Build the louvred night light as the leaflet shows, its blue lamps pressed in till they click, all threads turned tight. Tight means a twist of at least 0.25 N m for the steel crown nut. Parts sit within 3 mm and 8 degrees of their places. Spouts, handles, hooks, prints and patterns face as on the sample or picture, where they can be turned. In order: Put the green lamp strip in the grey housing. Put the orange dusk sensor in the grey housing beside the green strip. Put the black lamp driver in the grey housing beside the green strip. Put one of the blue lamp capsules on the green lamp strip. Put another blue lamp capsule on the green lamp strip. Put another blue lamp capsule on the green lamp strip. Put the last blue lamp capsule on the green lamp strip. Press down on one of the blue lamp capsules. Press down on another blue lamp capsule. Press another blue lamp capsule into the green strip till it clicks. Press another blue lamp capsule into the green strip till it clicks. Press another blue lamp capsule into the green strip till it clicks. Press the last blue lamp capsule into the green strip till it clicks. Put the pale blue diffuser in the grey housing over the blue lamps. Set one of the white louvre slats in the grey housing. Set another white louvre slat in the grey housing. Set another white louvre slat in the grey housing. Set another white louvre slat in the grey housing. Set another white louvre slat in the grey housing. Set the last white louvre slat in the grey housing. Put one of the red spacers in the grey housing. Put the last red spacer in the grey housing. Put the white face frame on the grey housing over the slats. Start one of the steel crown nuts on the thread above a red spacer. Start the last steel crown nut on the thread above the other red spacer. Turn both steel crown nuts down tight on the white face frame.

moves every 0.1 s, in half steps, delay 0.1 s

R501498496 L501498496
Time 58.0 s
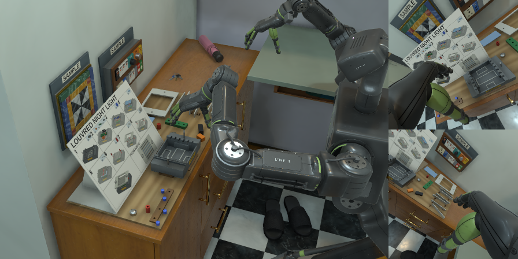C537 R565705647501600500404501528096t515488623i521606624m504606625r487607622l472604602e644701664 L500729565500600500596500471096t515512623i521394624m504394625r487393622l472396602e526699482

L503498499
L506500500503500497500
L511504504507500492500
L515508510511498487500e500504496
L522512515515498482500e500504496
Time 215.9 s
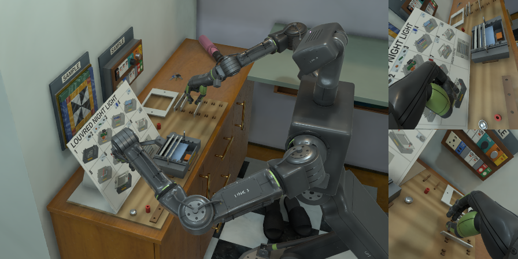C537 R503766649486599503405486529007t515536624i524558626m506557625r490540566l479539559e601703672 L452756537500600501518501402000t521456580i518454624m506456574r490460566l477461560e504730462

R517542575497498484500e506498500
R514534559499498487500
R510524542499500491500
R507514522498500495500
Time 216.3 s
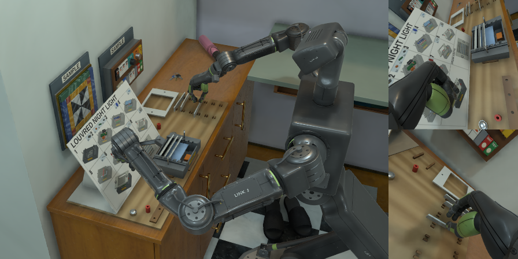C537 R507775666498600500404498527007t515536624i524558626m506557625r490540566l479539559e603704672 L452756537500600501518500402000t521456580i518454624m506456574r490460566l477461560e504729462

R504504508499500497500
hold
hold
hold
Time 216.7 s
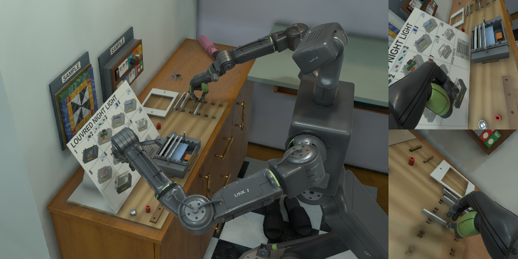C537 R508777669501600499404501528007t515536624i524558626m506557625r490540566l479539559e602704672 L452756537500600501518500402000t521456580i518454624m506456574r490460566l477461560e504729462

hold
R501498496
R500498494
hold
R501496496
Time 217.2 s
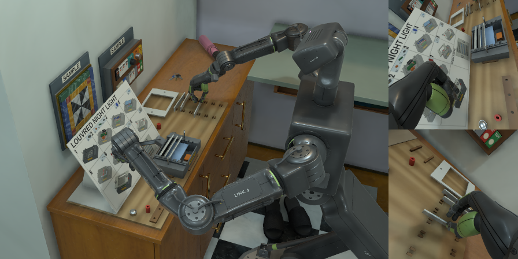C537 R508777668501600499404501528007t515536624i524558626m506557625r490540566l479539559e602704672 L452756537500600501518500402000t521456580i518454624m506456574r490460566l477461560e504729462

hold
hold
R501512498
R501528498
R503532499
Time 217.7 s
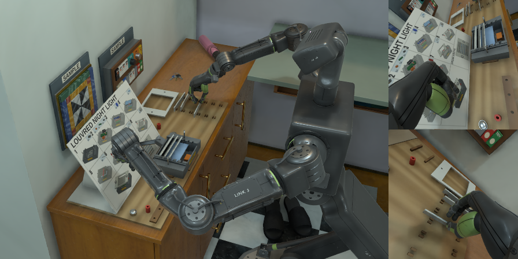C537 R508779668501600499404501528007t515536624i524558626m506557625r490540566l479539559e602704672 L452756537500600501518501402000t521456580i518454624m506456574r490460566l477461560e504729462

R503526499
R503514499
hold
R501498498
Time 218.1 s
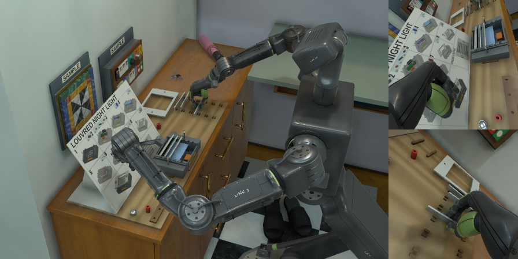C537 R508784668501600499404501527007t515536624i524558626m506557625r490540566l479539559e600706672 L452756537500600501518500402000t521456580i518454624m506456574r490460566l477461560e504729462

Rt500505500i500495500m500495500
hold
Rt500505500i500494500m500495500
Rt501504499i499497499m500499499
Rt502513495i498494497m499495497r500500498l500501499
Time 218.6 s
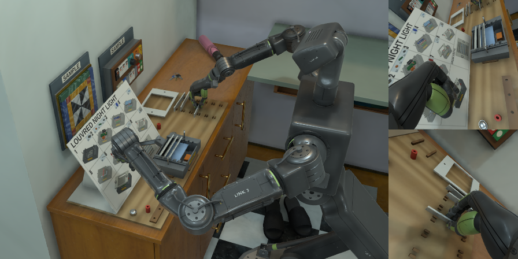C537 R508784668501600499404501528001t515538625i524554626m507554626r490540566l479539559e600706672 L452756537500600501518500402000t521456580i518454624m506456574r490460566l477461560e504729462

Rt502520491i497491496m499492495r500500497l500500497
R501494496t503522491i498490496m499490495l501500497
R501478498i498489496r500500497l501500497
R501460498m499490495r500500497l501501497
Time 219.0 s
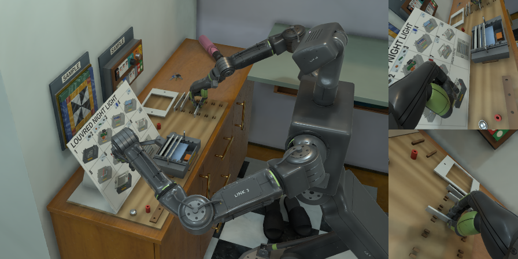C537 R508784668501600499404501527000t515540624i524554626m506554625r490540563l479539556e600706672 L452756537500600501518500402000t521456580i518454624m506456574r490460566l477461560e504729462

R503456499t502520492
R501464498r500500497l500500498
R501478498l500500498
hold
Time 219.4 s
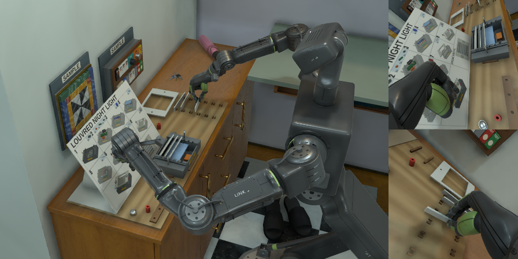C537 R508776668501600499404501528000t515540624i525553626m506554625r490540559l479539553e603704672 L452756537500600501518501402000t521456580i518454624m506456574r490460566l477461560e504729462

Rr500501498l500501498
hold
R502496494502500501500
R503488474502500505500r499501499l500501499
R506480449503502510500
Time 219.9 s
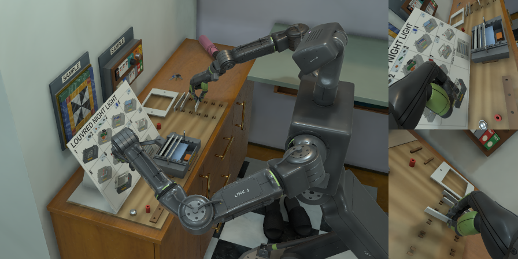C537 R508775666499600500404499528000t515540624i525553626m506554625r490541557l479541551e603704672 L452756537500600500518500402000t521456580i518454624m506456574r490460566l477461560e504729462

R509472420505504515500
R509466401506504517500r500502499l500501500e498496499
R507468390508504520500e483494500
R502472386507504522500e462494499
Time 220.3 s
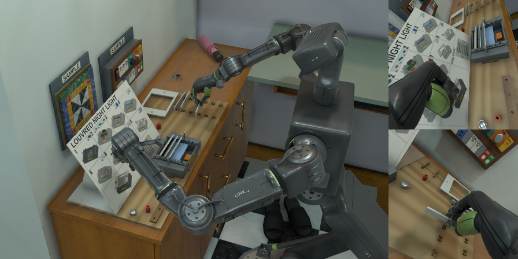C537 R509769647487599505406486530000t515540624i525553626m506554625r490543556l478542551e603704672 L452756537500600501518500402000t521456580i518454624m506456574r490460566l477461560e504729462

R496482385507504522500
R489490387507504522500
R485496386508506520500e384512474
R483498385508506520500e368512459
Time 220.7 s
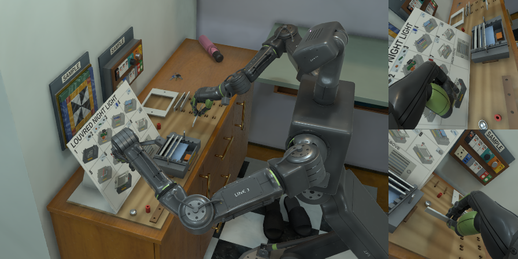C537 R507766627474596510409472531000t515540624i525553626m506554625r490543556l478542551e592705671 L452756537500600501518500402000t521456580i518454624m506456574r490460566l477461560e504729462

R480504388508504520500e363520443
R475506390508504520500e365532426 Le499500504
R468510392509504521500e371540411
R465510395509504521500e386546400
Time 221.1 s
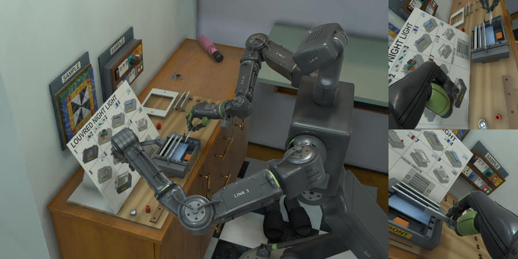C537 R501767603461590517416457532000t515540624i525553626m506554625r490543556l478542551e563709659 L452756537500600501518500402000t521456580i518454624m506456574r490460566l477461560e504730462

R468510409506504517500e412542403
R474510428505504515500e439532424
R485512460
R494512487501500503500
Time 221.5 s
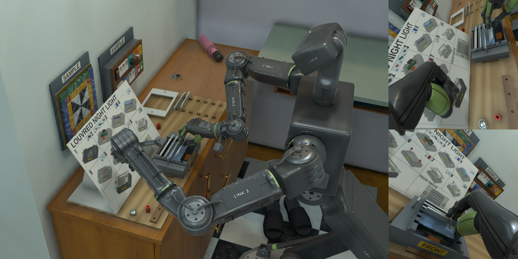C537 R493770586451584523422446532000t515540624i525553626m506554625r490543556l478542551e544718640 L452756536500600501518501402000t521456580i518454624m506456574r490460566l477461560e504730462

R499506502
hold
hold
hold
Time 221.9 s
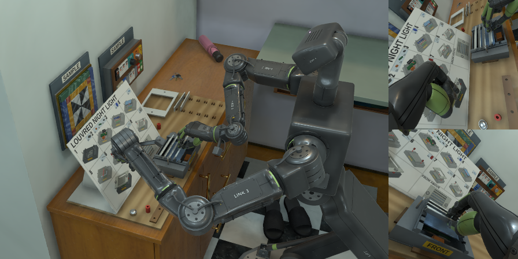C537 R493771586450584523422445531000t515540624i525553626m506554625r490543556l478542551e542719638 L452756537500600501518501402000t521456580i518454624m506456574r490460566l477461560e504730462

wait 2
R503498503
hold
R503500503
Rt503520492i496489495
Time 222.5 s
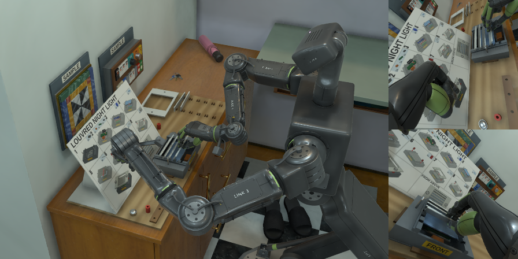C537 R493771586450584523422445531000t515540624i525553626m506554625r490543556l478542551e543719638 L452756537500600501518501402000t521456580i518454624m506456574r490460566l477461560e504730462

hold
hold
R502498501501500503500
R500500500500500504500
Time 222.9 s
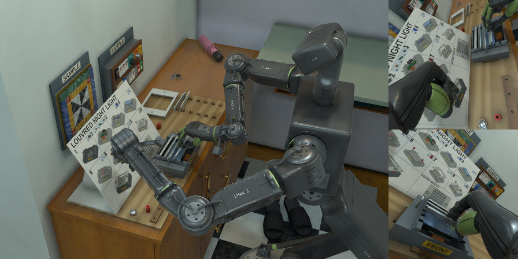C537 R493772586450584524423445531000t515540624i523553625m506554625r490543556l478542551e543719638 L452756537500600501518501402000t521456580i518454624m506456574r490460566l477461560e504730462

R497508503
R494512504
R497510501
R499504497499498502500
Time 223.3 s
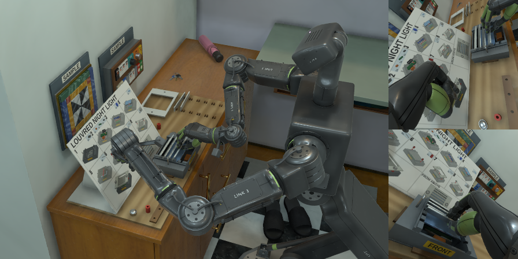C537 R491774587449583524423444531000t514540624i523553625m506554625r490543556l478542551e543721638 L452756537500600501518501402000t521456580i518454624m506456574r490460566l477461560e504730462

R500500500
R501502503495498502500
R500502504493496502500
R500502504495496502500
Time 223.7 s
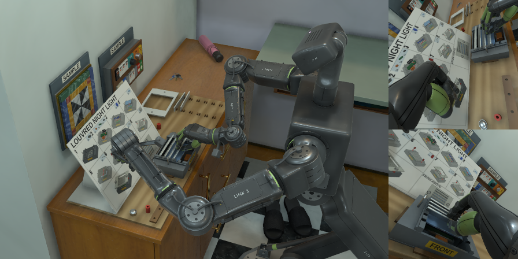C537 R491774586447582521424443531000t514540624i523553625m506554625r490543556l478542551e543722638 L452756536500600501518501402000t521456580i518454624m506456574r490460566l477461560e504730462

R501500503497498501500
hold
R502498501
hold
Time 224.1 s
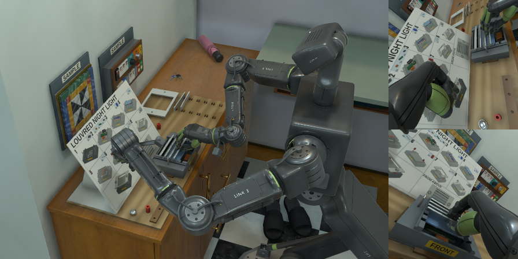C537 R491775587447583519423444531000t514540624i523553625m506554625r490543556l478542551e544722640 L452756537500600501518501402000t521456580i518454624m506456574r490460566l477461560e504730462

Rt502515494i499492497m499492496
Rt501505498i500497499m500497499
Rt500499500i500501500m500501500
Rt500497500i500503500m500503500
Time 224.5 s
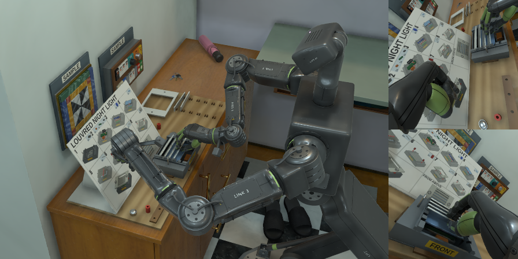C537 R491775587447583519423444531000t514539624i524553626m506554625r490543556l478542551e544722640 L452756537500600501518501402000t521456580i518454624m506456574r490460566l477461560e504730462

Rt500496500i500505500m500505500
Ri500504500
Ri499504500r500499502l500499501
hold
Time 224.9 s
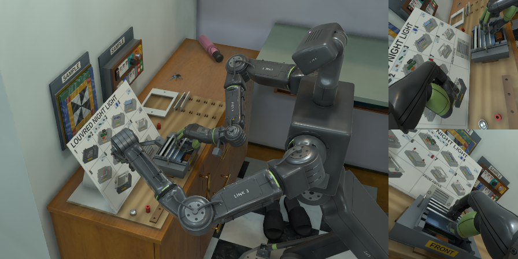C537 R491775587447583519423444531008t514535624i523558626m506559625r490543556l478542551e545722640 L452756536500600501518501402000t521456580i518454624m506456574r490460566l477461560e504730462

R504496500
R511486500r500500501l501500501e498490499
R516474504498500499500t500501500i501499500m500499500r500500502l501499502e503480510
R516466532496500492500i501499500r500500503l501498503e524464539
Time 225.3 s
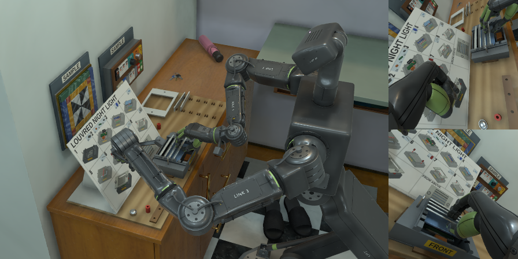C537 R492772587447583518423444531010t514535624i523559625m506559625r490542558l478541553e545720641 L452756536500600501518501402000t521456580i518454624m506456574r490460566l477461560e504730462

R515464568495500485500t501500500r500500504l500499505e553452569
R513462590494498481500r500500504l500499504e579446585
R513462597493498478500r500500502l500500504e594444584 Le500498500
R510466600491498478500r500500502e601450572
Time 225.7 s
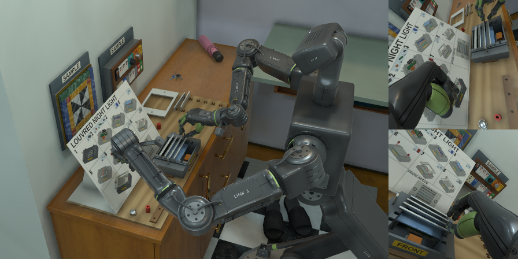C537 R495766601457589515417454533009t515535624i524559625m506558625r490542563l478539557e554712652 L452756537500600501518501402000t521456580i518454624m506456574r490460566l477461560e504730462

R505474600491498478500r500500502e602458559
R500480603493498478500l501500501e596468547
R495488605493498478500r500499501e584478533
R492494606493498478500r500499501
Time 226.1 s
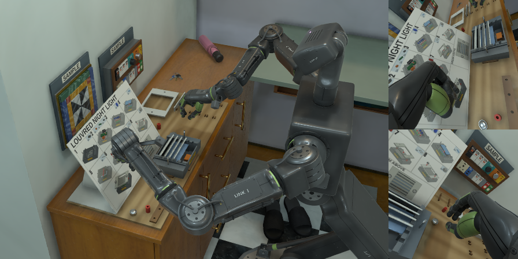C537 R496762625474596508410473534009t515535624i524559625m506558625r490542565l479539559e580701668 L452756537500600501518501402000t521456580i518454624m506456574r490460566l477461560e504729462

R490498605493500478500
R489502603493500478500r500499501
R486508601493498478500
R484518599493498478500e499488497
